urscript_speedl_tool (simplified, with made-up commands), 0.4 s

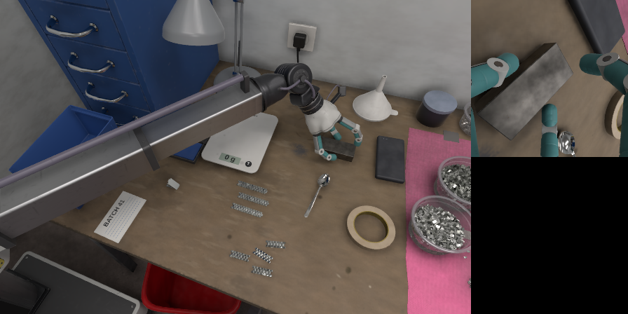R 250 689 521, 59 77 -23, 5 -32 -95, 65, tips 0 -41 147, 35 21 147, -35 20 147. Camera 727, -5 81 58, 100 6 0

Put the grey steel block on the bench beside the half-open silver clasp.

speedl(in_tool([-0.010, -0.006, 0.019, 0.08, -0.13, 0.01]), a=5)
rq_move(137)
set_thumb([0.000, 0.000, 0.000])
set_index([0.000, 0.000, 0.000])
set_middle([0.000, 0.000, 0.000])
